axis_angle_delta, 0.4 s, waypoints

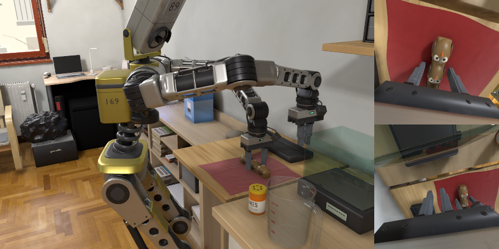R 574 -158 143, 0 0 -100, -92 -39 0, 18. L 433 -82 26, 0 0 -100, -92 -39 0, 55. Base. Camera 175 -1191 568, 1 95 -32, 100 -2 -4

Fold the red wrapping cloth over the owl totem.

right position: 0.0 0.0 0.0; rotation: -0.07 0.88 0.48 0.3
left position: -0.1 0.2 0.9; rotation: 0.15 -0.96 -0.24 0.4; gripper: 5.8
base: 0.1 0.0 0.0
